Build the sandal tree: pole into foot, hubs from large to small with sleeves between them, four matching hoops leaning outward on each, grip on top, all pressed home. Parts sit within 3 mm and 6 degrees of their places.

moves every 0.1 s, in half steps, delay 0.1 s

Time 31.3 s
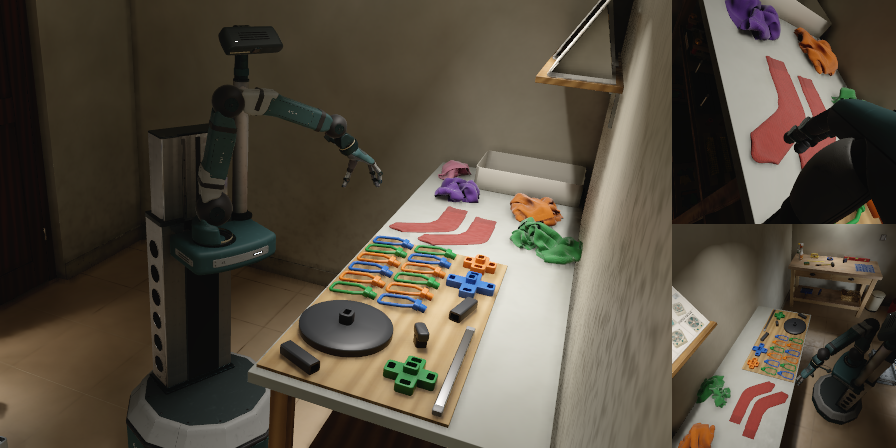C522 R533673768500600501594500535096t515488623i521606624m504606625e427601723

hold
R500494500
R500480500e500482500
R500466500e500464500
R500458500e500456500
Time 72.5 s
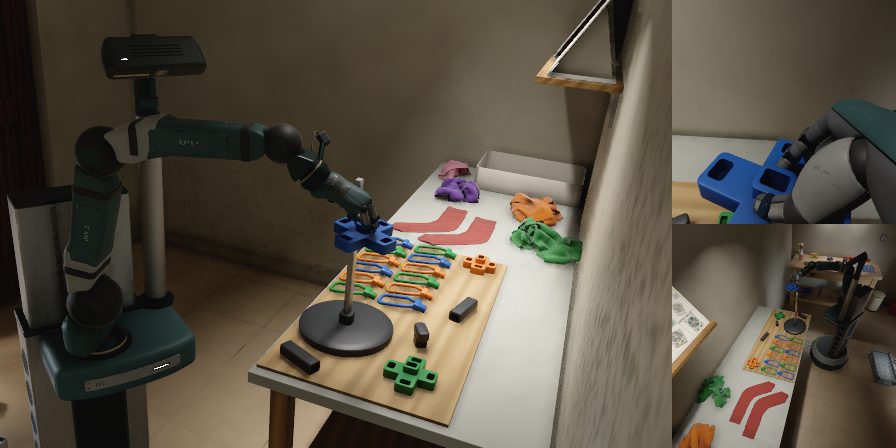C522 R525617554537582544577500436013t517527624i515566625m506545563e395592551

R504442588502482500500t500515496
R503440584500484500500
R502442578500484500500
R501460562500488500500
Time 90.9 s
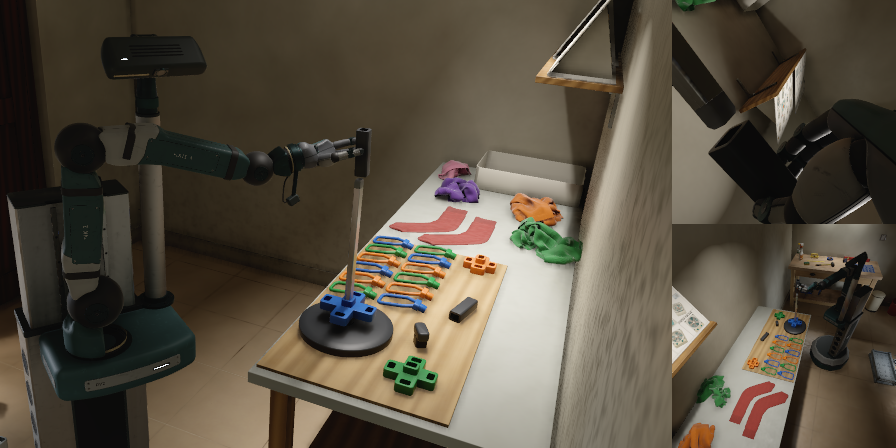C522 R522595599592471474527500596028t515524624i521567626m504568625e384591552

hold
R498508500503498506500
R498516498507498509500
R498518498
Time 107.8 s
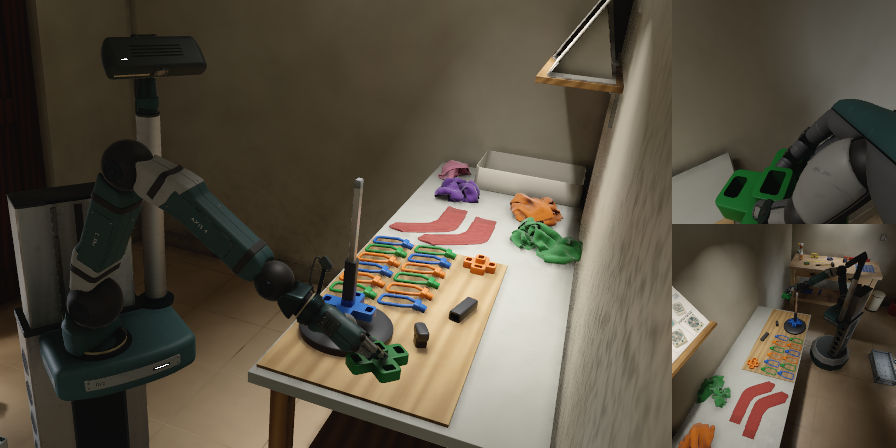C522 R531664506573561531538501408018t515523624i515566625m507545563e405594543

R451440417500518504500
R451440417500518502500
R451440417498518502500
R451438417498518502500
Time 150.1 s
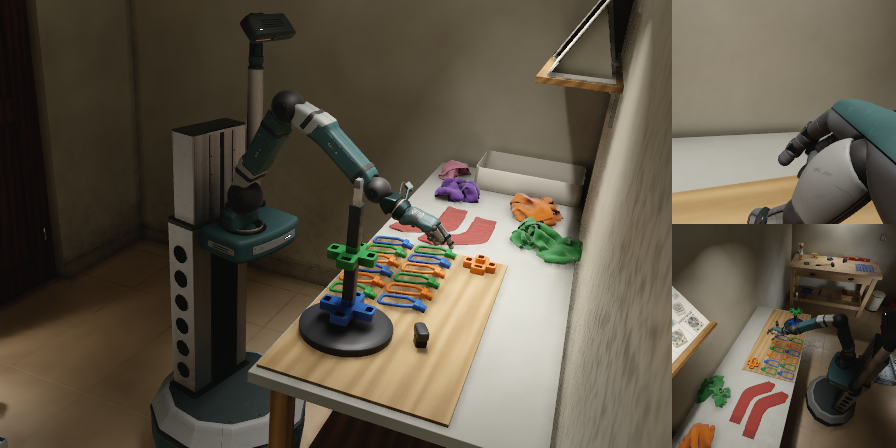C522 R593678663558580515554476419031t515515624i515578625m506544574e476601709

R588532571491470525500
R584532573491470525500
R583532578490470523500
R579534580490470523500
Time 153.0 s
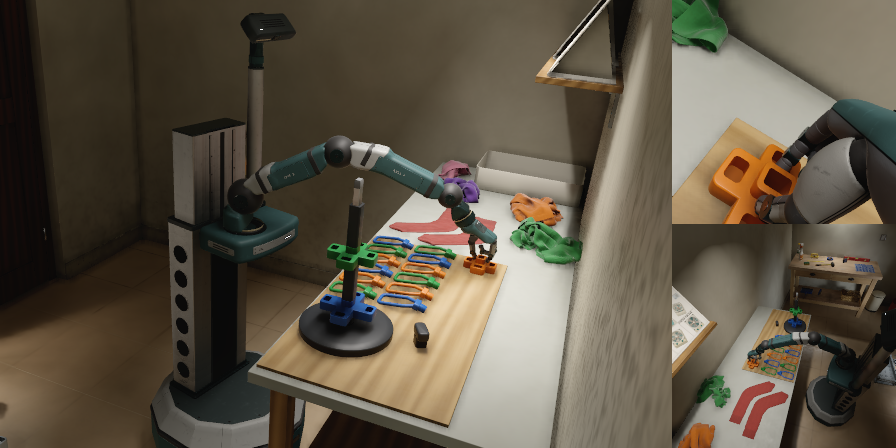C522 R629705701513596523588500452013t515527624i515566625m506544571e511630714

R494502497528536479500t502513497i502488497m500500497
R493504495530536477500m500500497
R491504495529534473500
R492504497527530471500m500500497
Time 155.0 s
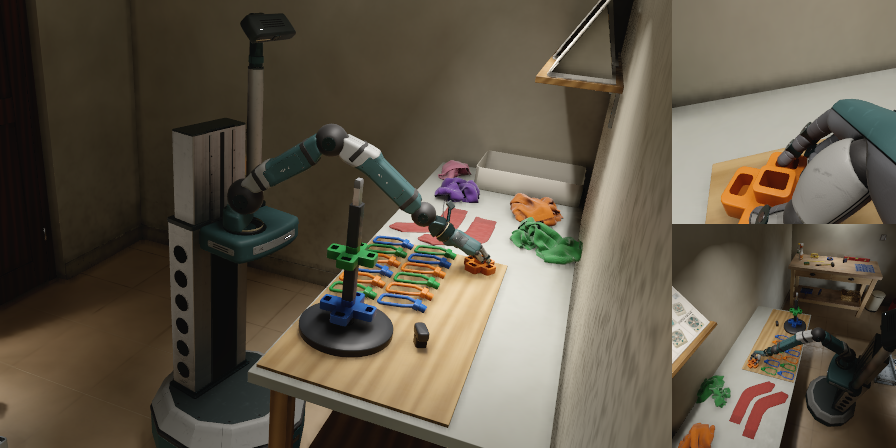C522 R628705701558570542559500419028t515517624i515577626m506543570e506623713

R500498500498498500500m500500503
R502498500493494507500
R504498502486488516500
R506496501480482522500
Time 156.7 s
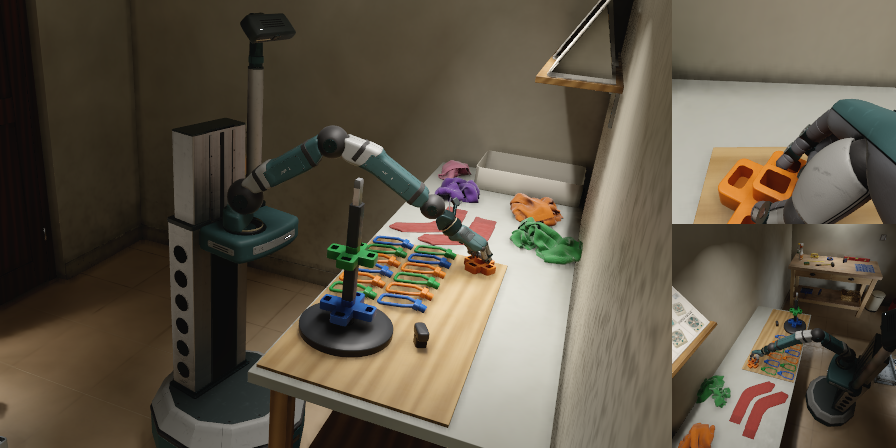C522 R628705701547579540565500424020t515522624i515570626m506543574e506623713

Rt500504500i500494500
Rt500504500i500497500
Rt499500500
Rt500505499i501492498m500500499
Rt501511497i502486496m500500497
Rt501516496i502483495
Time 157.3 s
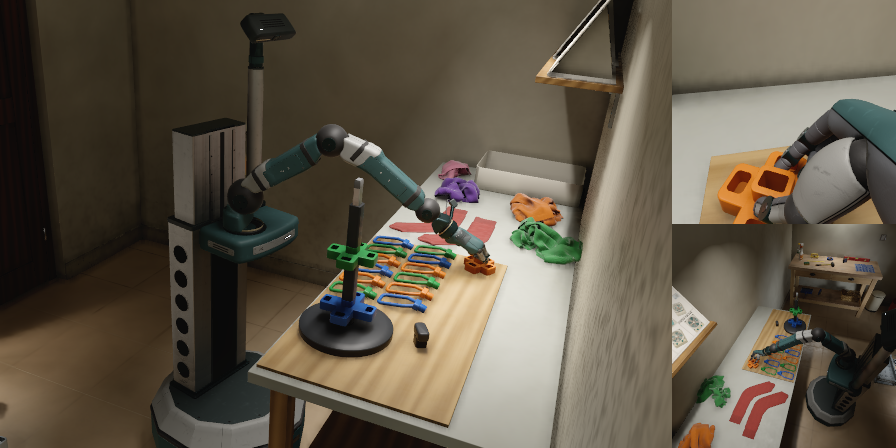C522 R628705700551576541563500422014t515526624i516565626m506543573e506623713

Rm500500497
Rt501516496i502484495m500500497
Rm500500497
R500498500m500500497
R500484500
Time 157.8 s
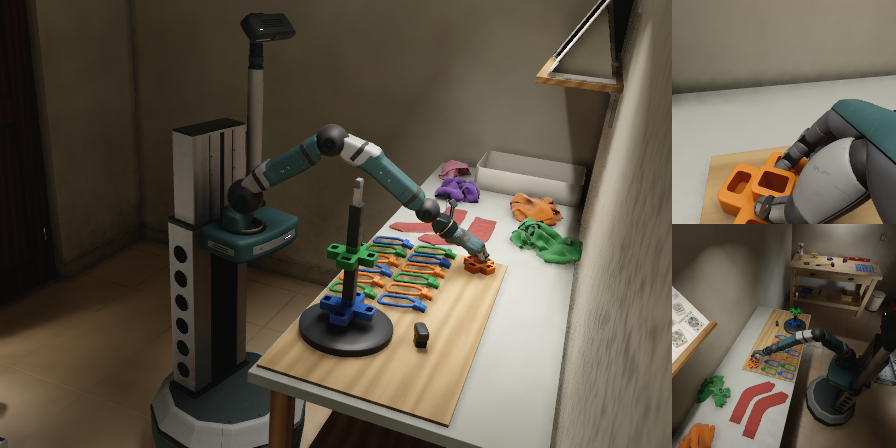C522 R628705701551576541563500422013t515526624i515565625m506543568e506623713

R498468502m500500497
R493448511500498498500
R489440527500496498500m500500497
R478454557500492500500
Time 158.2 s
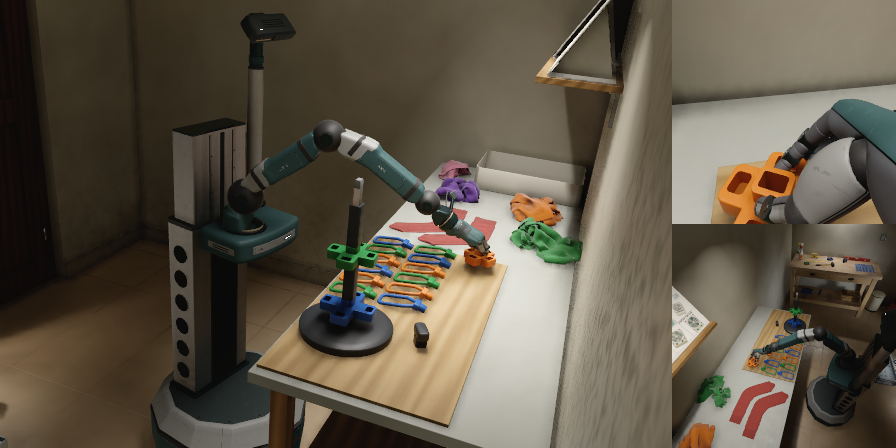C522 R627695703551575542564500423013t515526624i515565625m506544565e502618715

R467474584500488502500
R464478592500486502500t502517495m500501499
R464474590500486502500
R468478574500488500500
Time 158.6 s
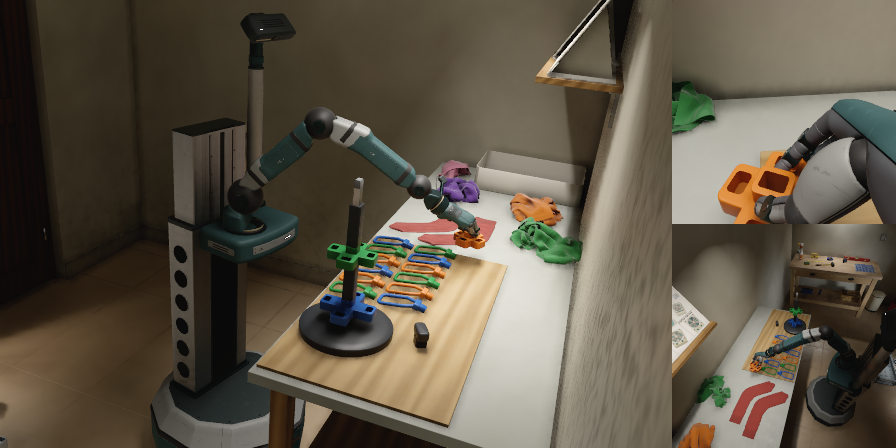C522 R619689722546576546571500429013t515526624i515565625m506544563e494611721

R474488555500492500500
R485496530500496500500
hold
R500498504
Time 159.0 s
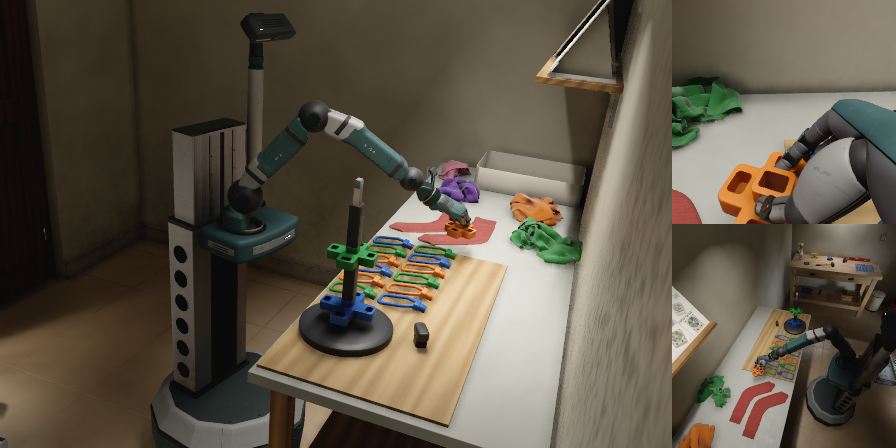C522 R615688729544576548573500432013t515526624i515565625m506544563e491608724

hold
R500498502500500500500
R500500500
R500498498
R500492498e500492500
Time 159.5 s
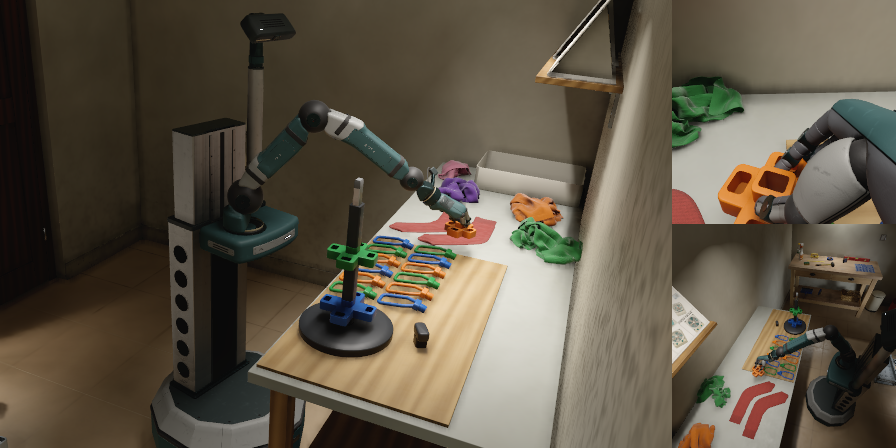C522 R615688729544576548574500432013t515526624i515565625m506544563e491608724

R500484500e500484500
R500476500e500476500
R498470500e500470500
R498462500e500462500
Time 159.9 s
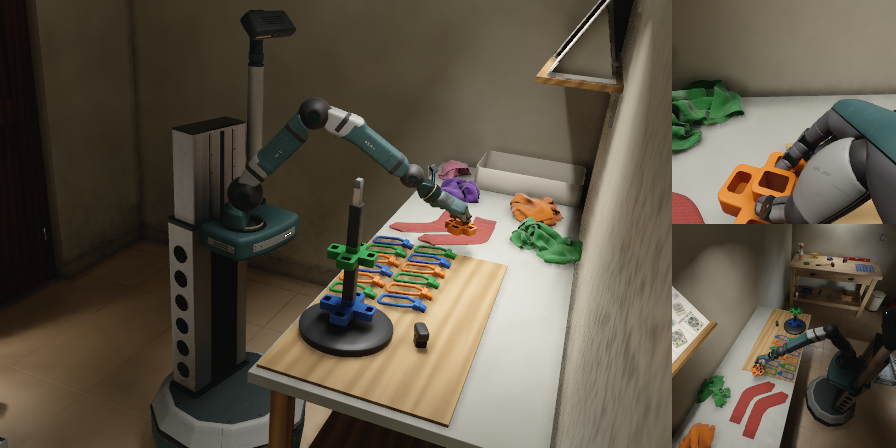C522 R615684729544576548574500432013t515526624i515565625m506544563e491603724

R500456500e498458500
R500450500e496456500
R500448500e496456500
R500452500e498458500
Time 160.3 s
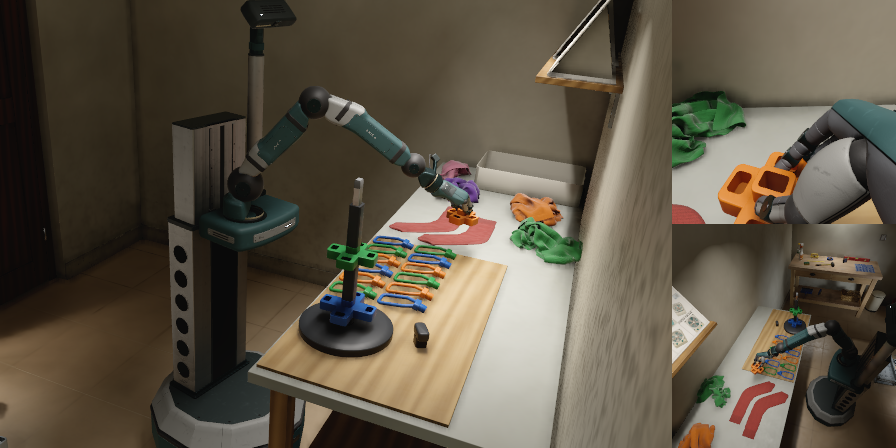C522 R615674729544576548574500432013t515526624i515565625m506544563e491594724

R500458500e500460500
R498464498e500460500
R498462498e500460500
R500458500e500460500
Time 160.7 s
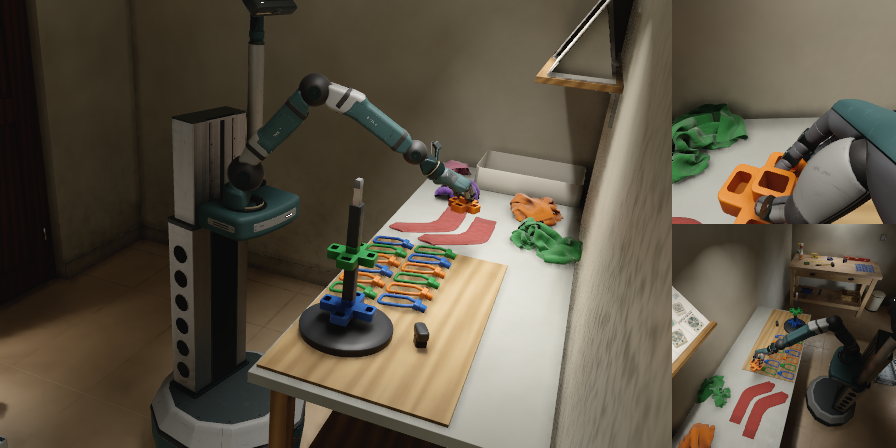C522 R615665729544576548574500432013t515526624i515565625m506544563e491585724

R500460500e500460500
R500460500e500458500
R500460500e500458500
R500456500e500458500
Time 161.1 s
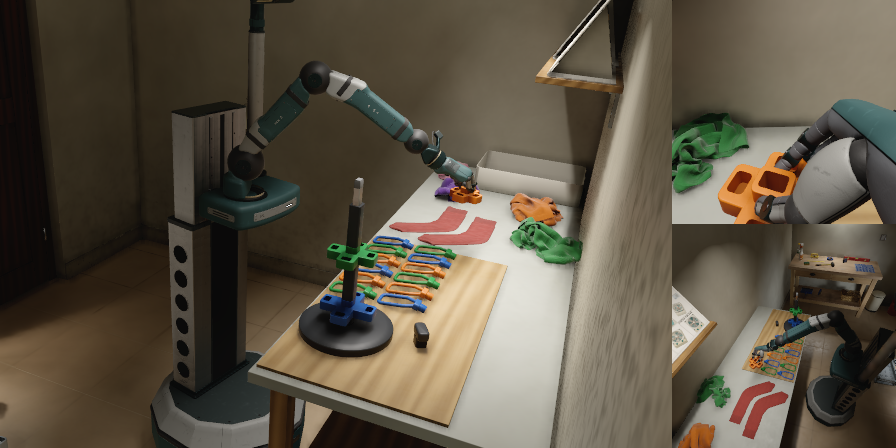C522 R615655729544576548574500432013t515526624i515565625m506544563e491576724

R498458500e500458500
R498456500e498458500
R500458500e500460500
R500460500e500460500
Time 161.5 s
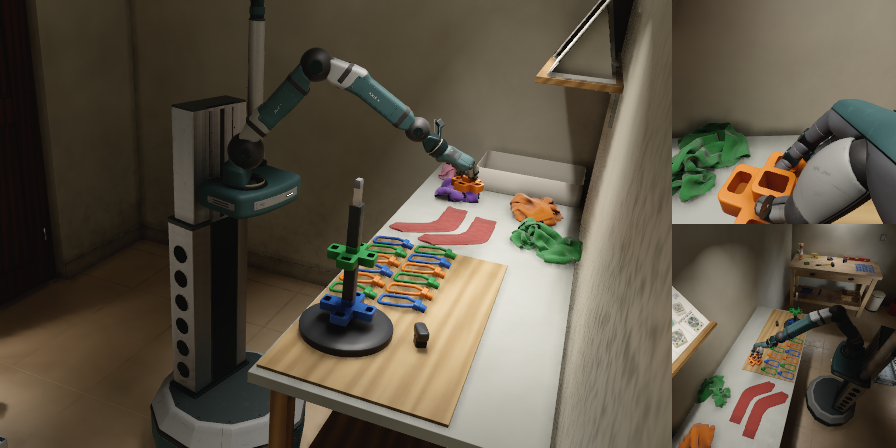C522 R615646729544576548574500432013t515526624i515565625m506544563e491567724

R500458500e500458500
R500460500e500458500
R498458500e500458500
R498456500e498458500
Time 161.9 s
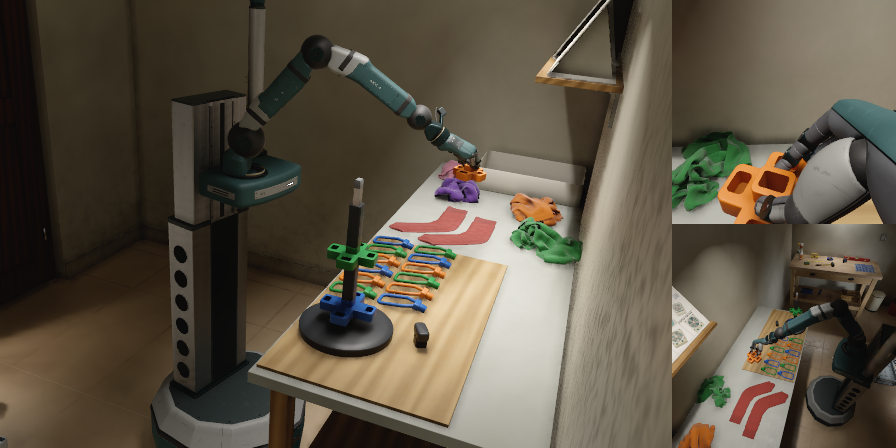C522 R615637729544576548574500432013t515526624i515565625m506544563e491558724

R500458498e500460500
R500460498e500460500
R500460500e500460500
R500460500e500460500
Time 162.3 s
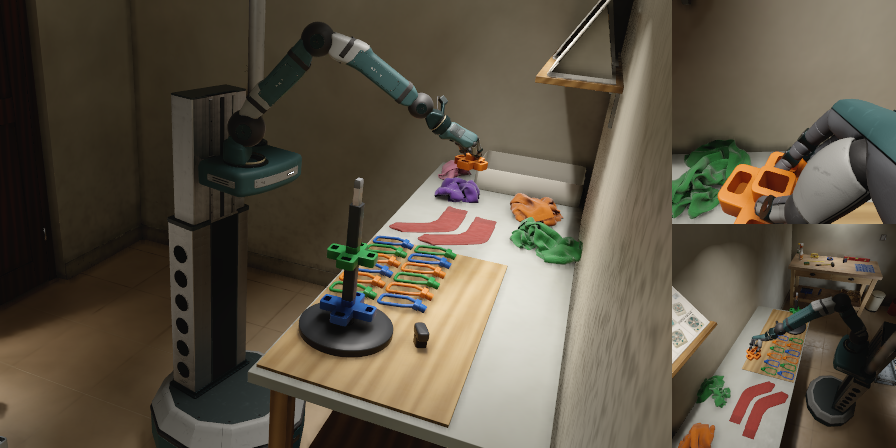C522 R615628729544576548574500432013t515526624i515565625m506544563e491549724

R500458500e500460500
R500458500e500460500
R498460500e500460500
R498462500e500460500
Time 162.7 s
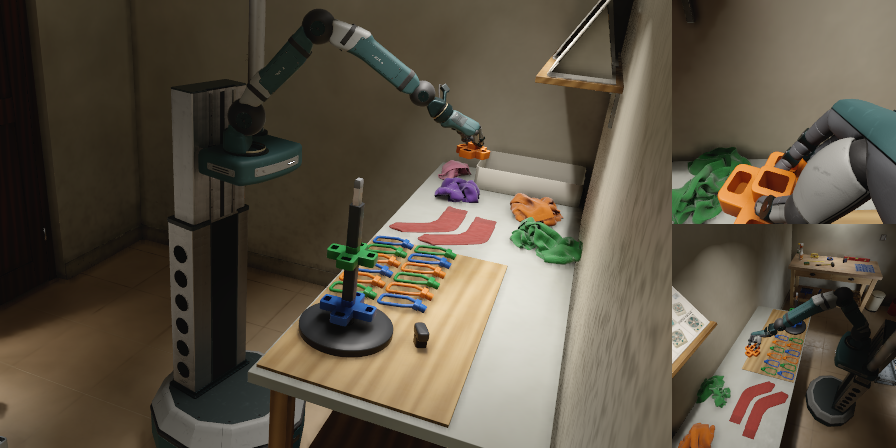C522 R615619729544576548574500432013t515526624i515565625m506544563e491540724

R500460500e500460500
R500460500e500460500
R500466500e502462500
R500472500e504464500
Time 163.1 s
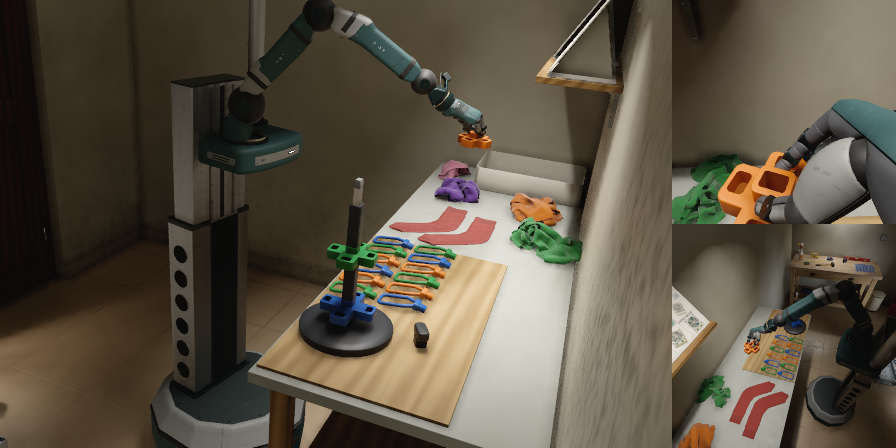C522 R615611729544576548574500432013t515526624i515565625m506544563e491531724

R498482498e502476500
R498488498e500488500
R500494500
hold
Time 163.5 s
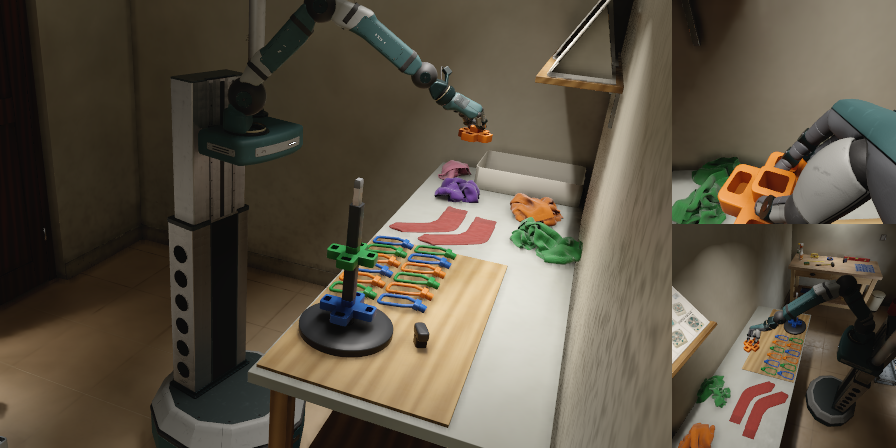C522 R615608729544576548574500432013t515526624i515565625m506544563e492528724

hold
Rt503516496
hold
B500500499
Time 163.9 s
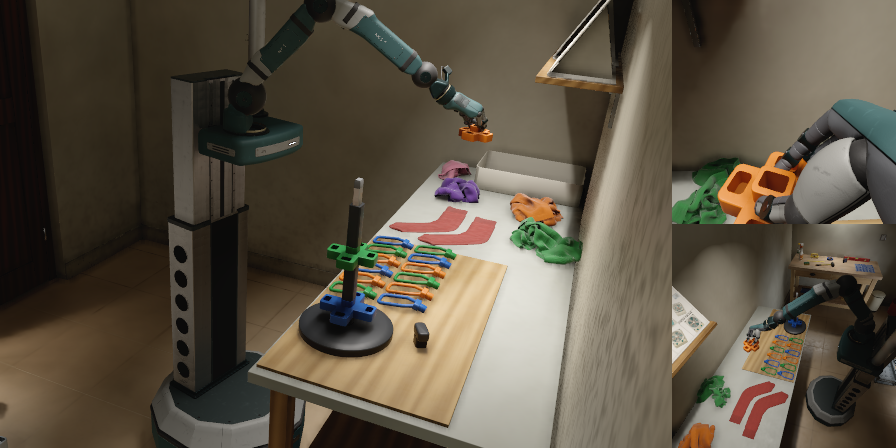C522 R615608729544576548574500432013t516526624i515565625m506544563e491528724

B501500494
B501500487
B502500480
B502500474
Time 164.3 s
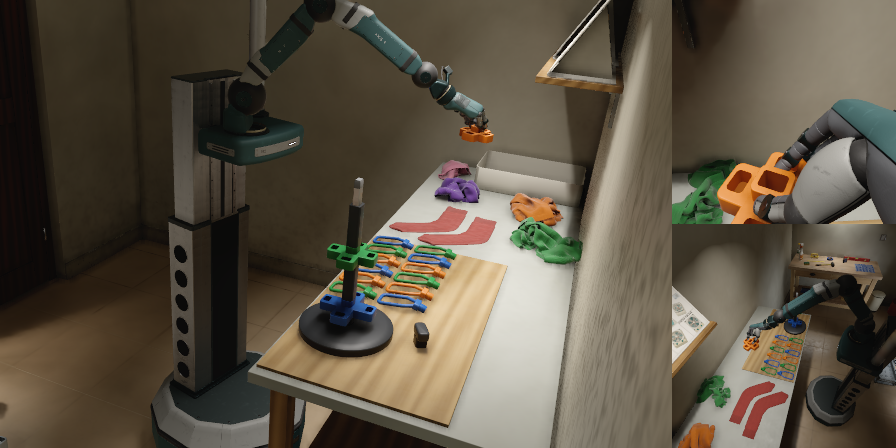C522 R615608724545576547572500430013t516526624i515565625m506544563e491528721

R500498498 B503500467
R500498498 B503500460
B504500454
B504500449
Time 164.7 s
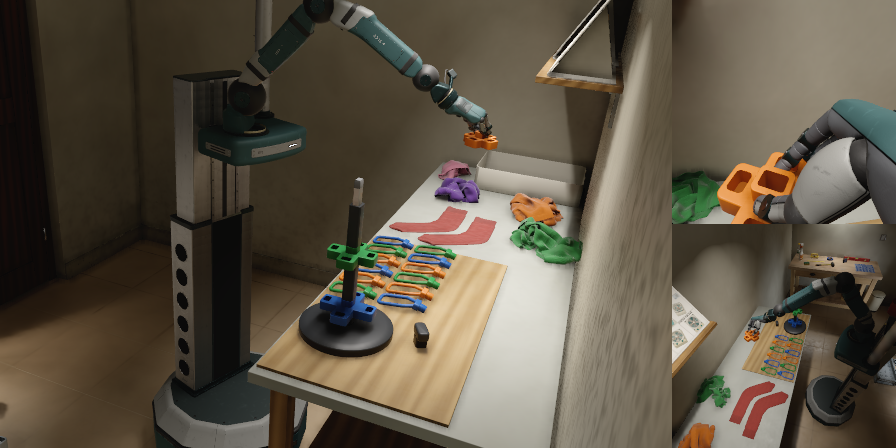C522 R614608703550576542564500423013t516526624i515565625m506544563e491528713

R498498498 B505500444
R498498498 B505500439
B506500435
B506500430
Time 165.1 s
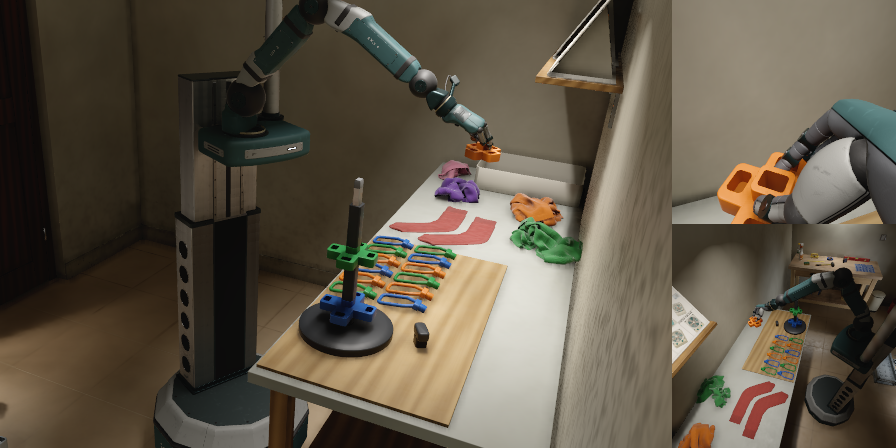C522 R608608668557576532549500413013t516526624i515565625m506544563e488528700

Rt501516495 B506499426
R498500498 B506499423
B506499422
B507499419
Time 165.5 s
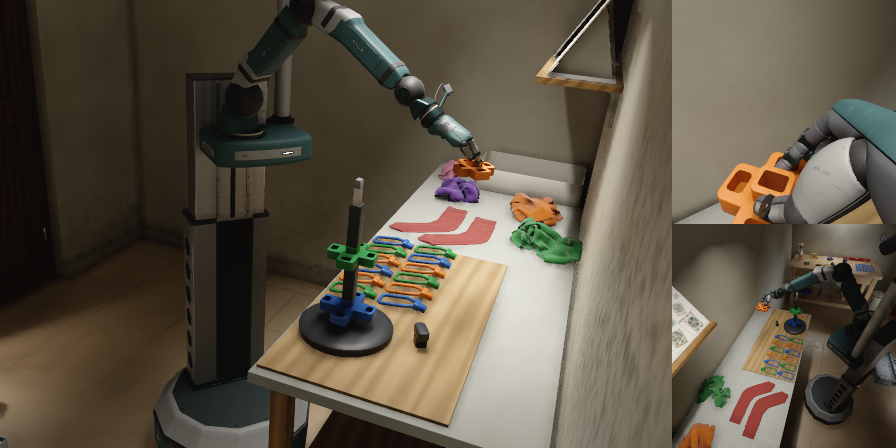C522 R590608627563576518528500404013t516526624i515565625m506544563e480528685

B507499418
R498498498 B507499417
B507499417
B507499417
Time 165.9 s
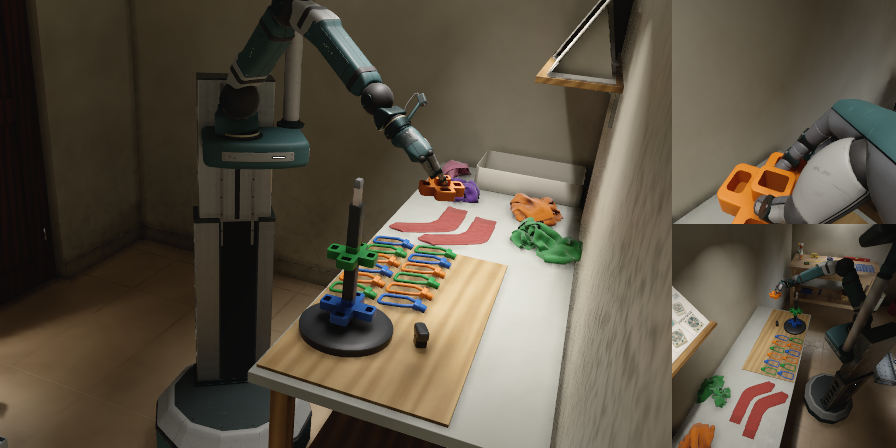C522 R560608587565576502502500400013t516526624i515565625m506544563e469528671

B506499418
B506499420
B506499422
B506499425
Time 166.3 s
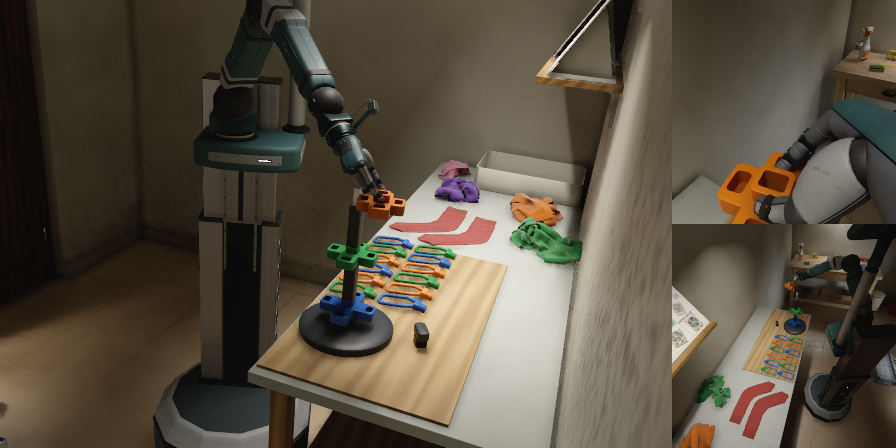C522 R522608557563576485478500403013t516526624i515565625m506544563e455528661

B506499428
Rt500516496 B506499432
R500498500 B505499437
B504499442
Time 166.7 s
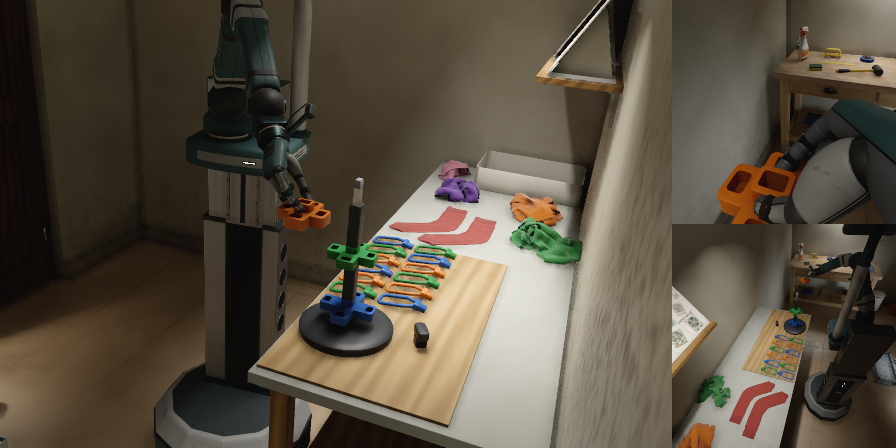C522 R484608539559576472457500410013t515526624i515565625m506544563e441528655

B504499446
B504499452
B503499458
R500500502 B503499464
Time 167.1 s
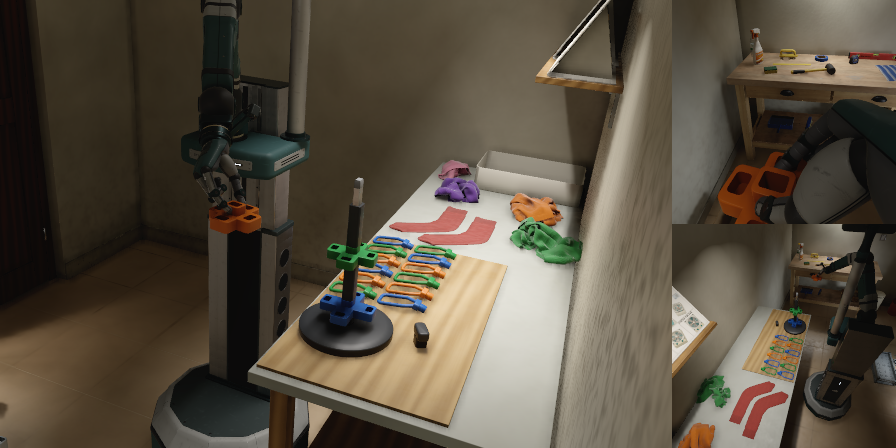C522 R455608531554576463444500417013t514526624i515565625m506544563e431528653

B502499471
B501499478
R502498500 B501499484
B501499490
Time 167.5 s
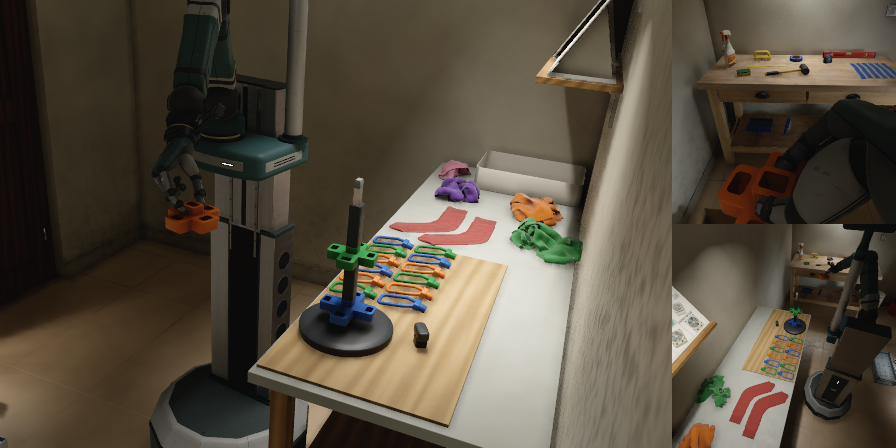C522 R439608529551576459437500422013t514526624i515565625m506544563e426528653

B502499497
B507499499
B515499499
B525499501
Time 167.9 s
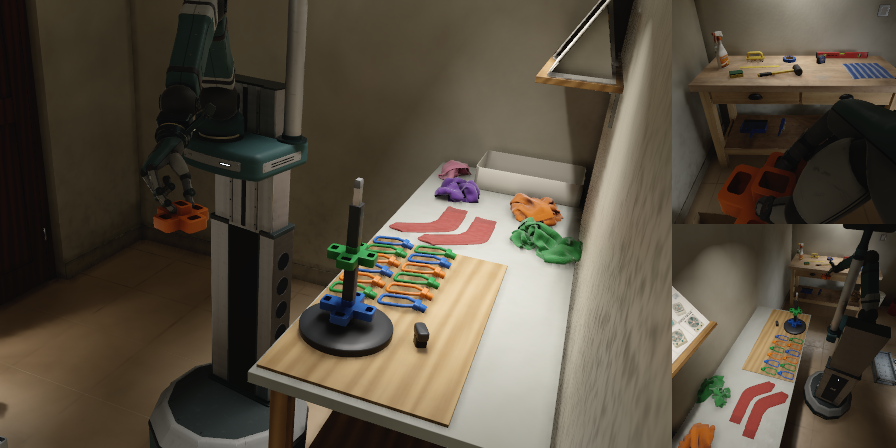C522 R434607528550576458435500424013t514526624i515565625m506544563e422528650

B534499504
B542500505
B549500504
B555500501
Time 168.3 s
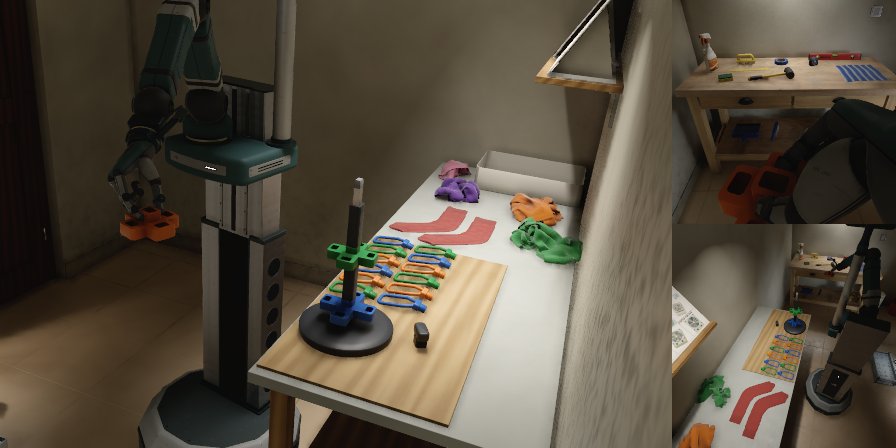C522 R422608514549576457434500425013t514526624i515565625m506544563e412528635

B560501500
B564501499
R502500500 B567501496
Rt503517496 B568501495
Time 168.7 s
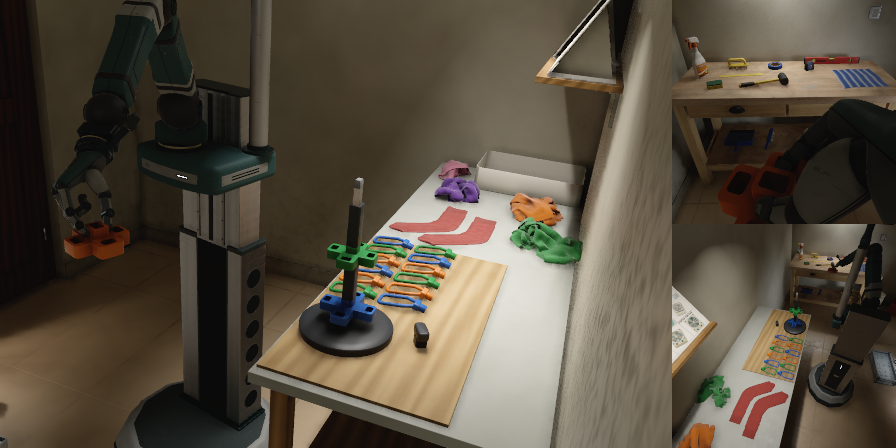C522 R403608492548576456432500426013t514526624i515565625m506544563e395528612

B569501495
B569501493
B566501492
B562501491
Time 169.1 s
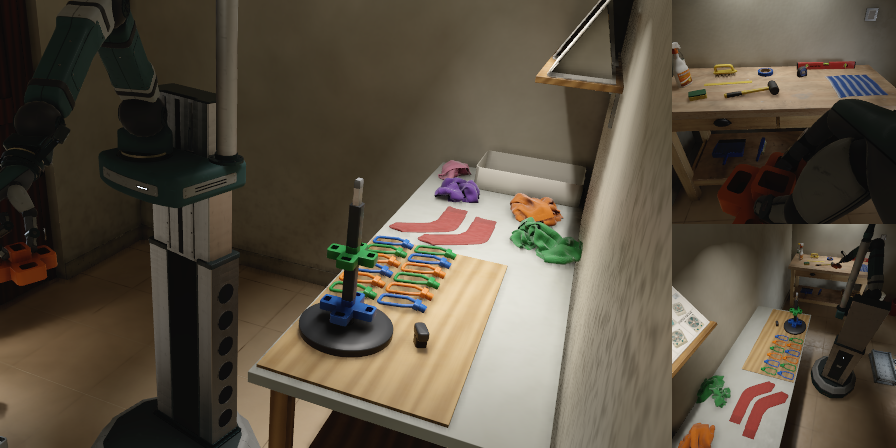C522 R382608467547576455431500428013t516526624i515565625m506544563e377528588

B559501490
B553501491
B547501491
B540501492
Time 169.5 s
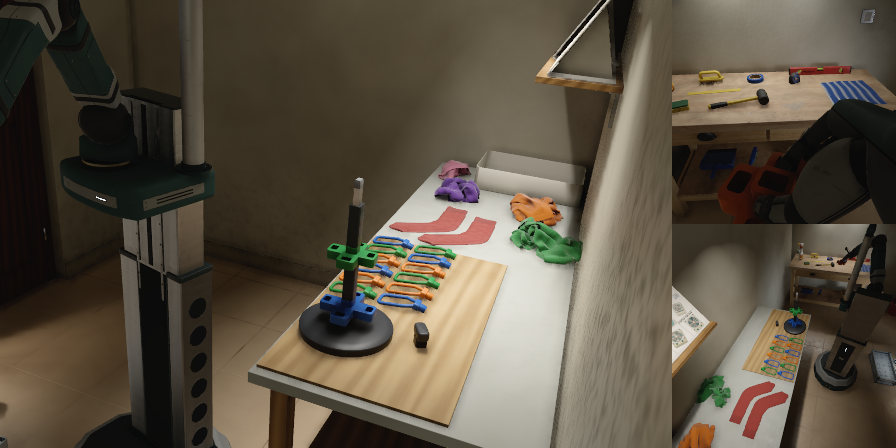C522 R363608447546576454430500429013t516526624i515565625m506544563e361528569

B532501493
B523501494
B515501495
hold
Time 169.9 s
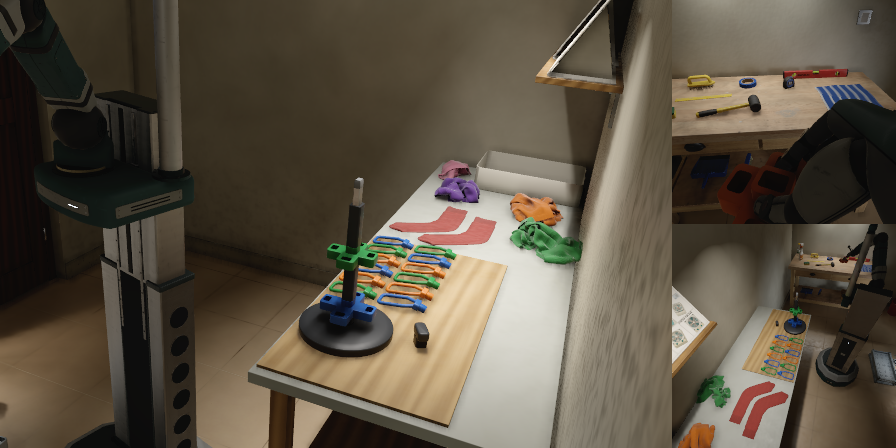C522 R353608437546576454428500430013t516526624i515565625m506544563e354528560

B502501503
B502501510
B505501518
B508501524
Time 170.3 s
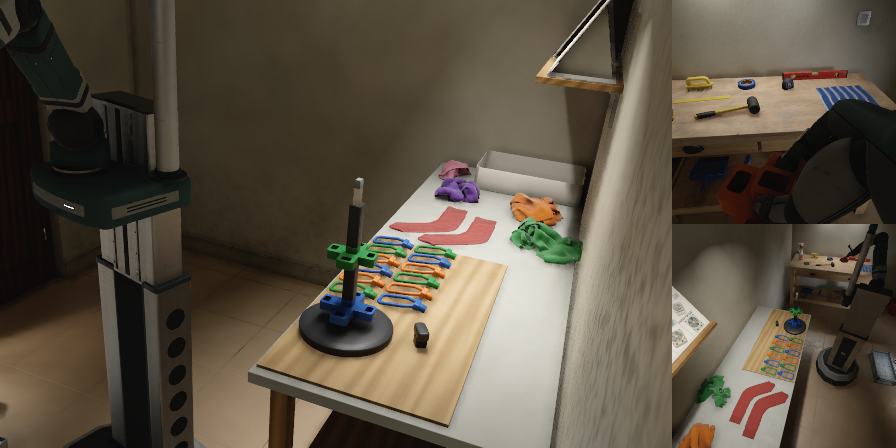C522 R355608436546576454429500429013t516526624i515565625m506544563e355528559

R500500498 B510501529
B512501534
B514501539
Rt501516495 B516501545
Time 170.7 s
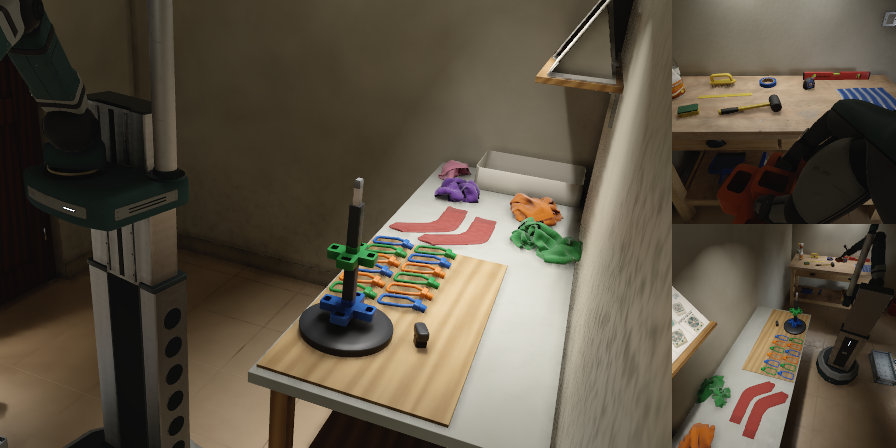C522 R371608431551576459437500423013t516526624i515565625m506544563e358528554

R500500500 B518502550
B520502555
B521502558
B522502562
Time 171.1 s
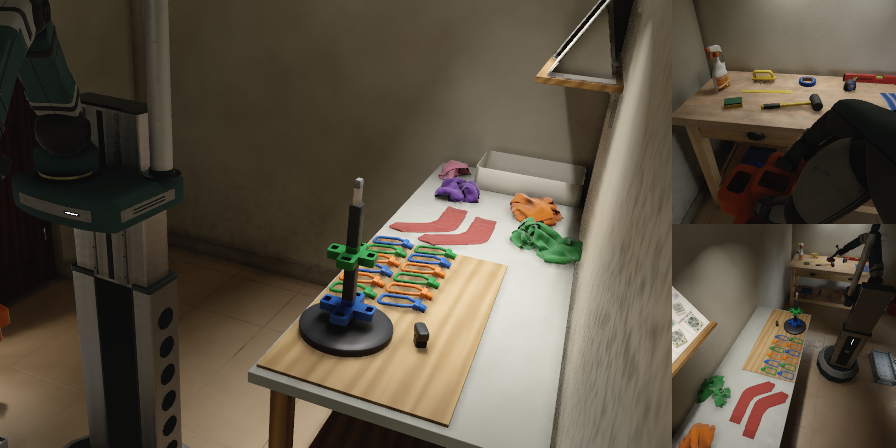C522 R398608428557576468451500413013t515526624i515565625m506544563e366528546

R502500500 B524502567
B525502571
R502500500500500500500 B526502574
R500498502 B527503577
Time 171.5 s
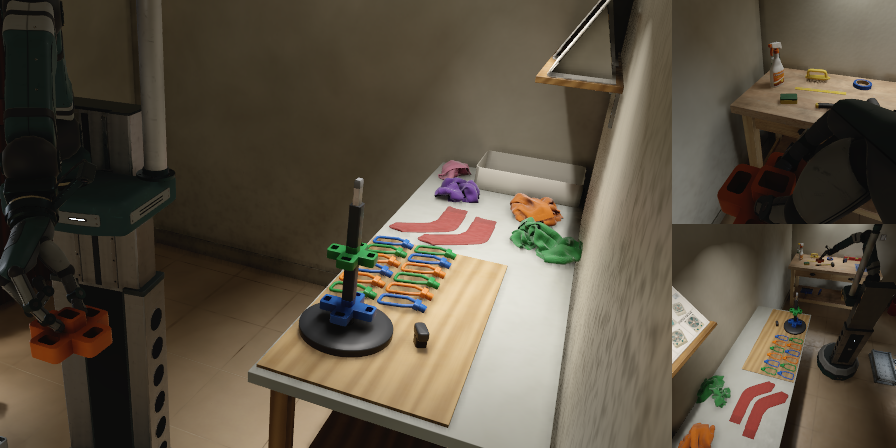C522 R434608429562576481470500404013t515526624i515565625m506544563e377528538

B527503579
B527503578
B528503578
B529503580
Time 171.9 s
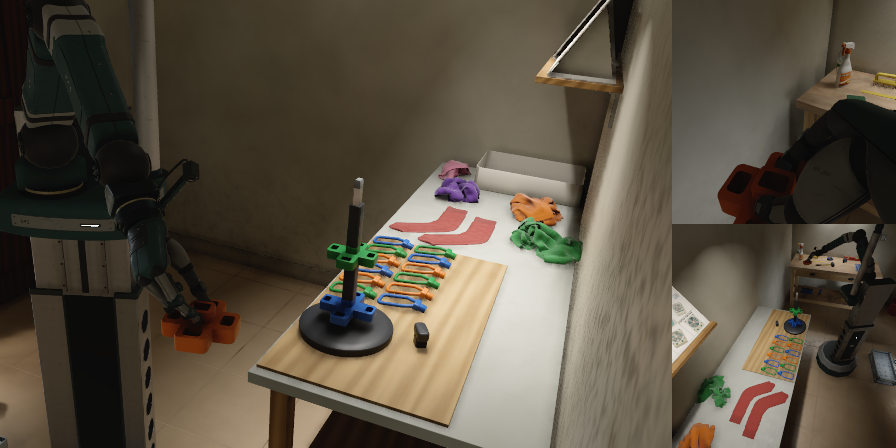C522 R474608442565576497495500400013t515526624i515565625m506544563e392528533

B528503580
B528503579
B528503577
B527503574
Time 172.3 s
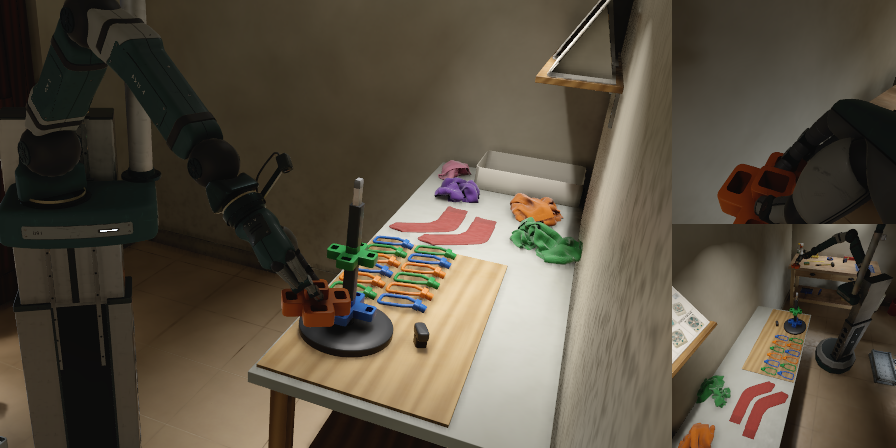C522 R511608465564576514521500402013t515526624i515565625m506544563e408528531

B526503572
B525502569
B524502567
B523502563
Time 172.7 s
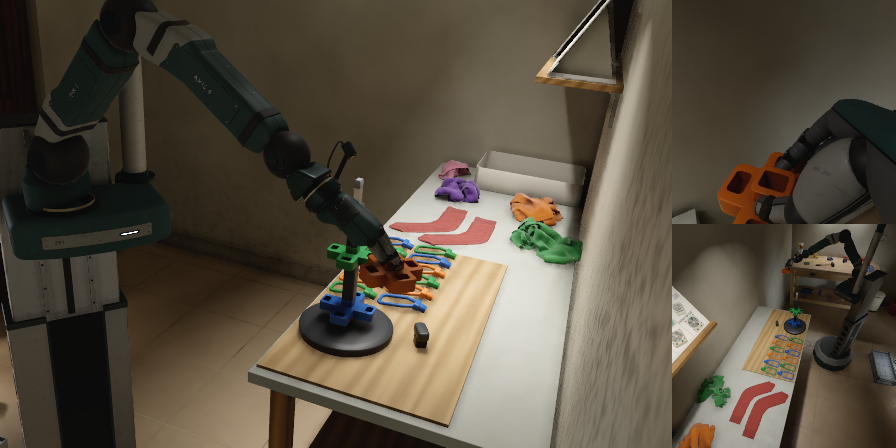C522 R538608493559576529544500410013t515526624i515565625m506544563e422528533

B522502560
B520502555
B518502551
R498498500 B517501546
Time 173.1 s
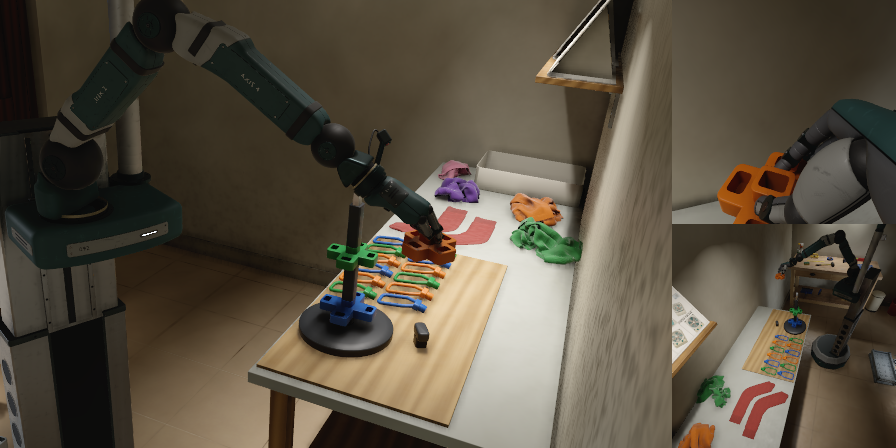C522 R555608521552576540561500420013t515526624i515565625m506544563e433528537

B515501541
R500500498 B513501537
B511501533
R498498500 B509501527
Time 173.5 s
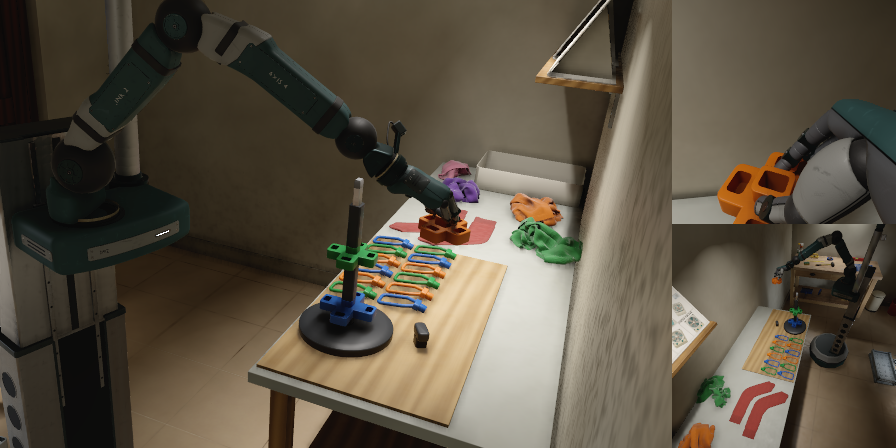C522 R563608540546576546570500429013t515526624i515565625m506544563e440528541

B507501521
B505501516
R500498498 B503501510
hold
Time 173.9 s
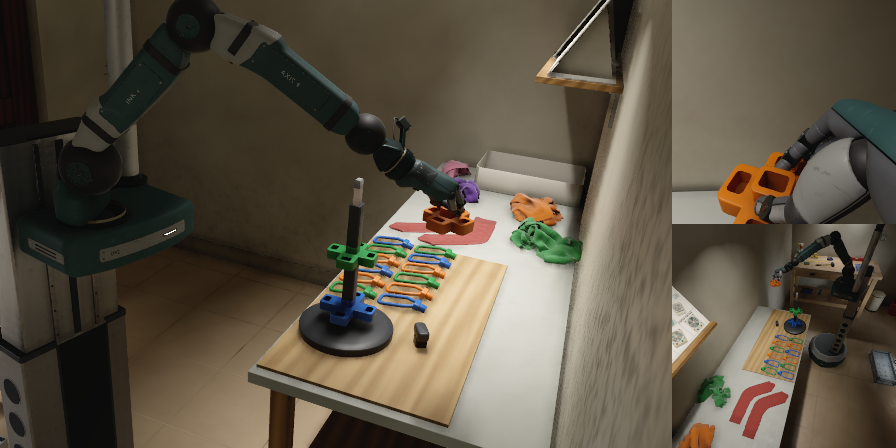C522 R566608549544576549574500433013t515526624i515565625m506544563e443528542

hold
hold
hold
hold
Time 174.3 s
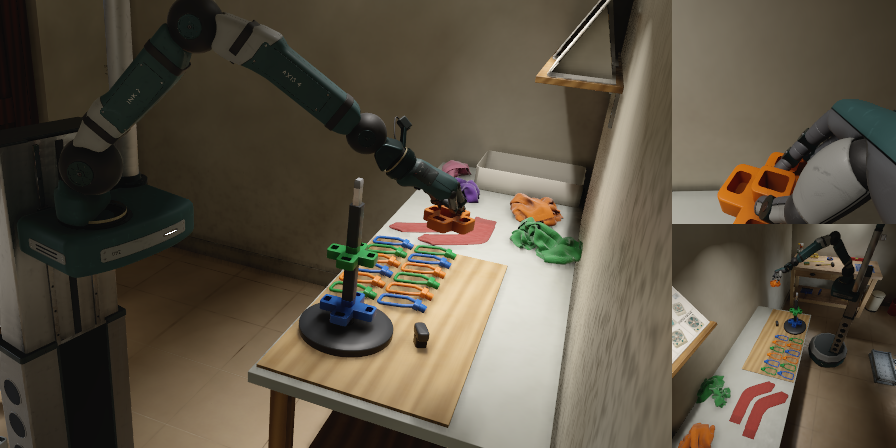C522 R566608549543576549574500433013t515526624i515565625m506544563e443528542

hold
hold
hold
R485494512500498500500 B500500500
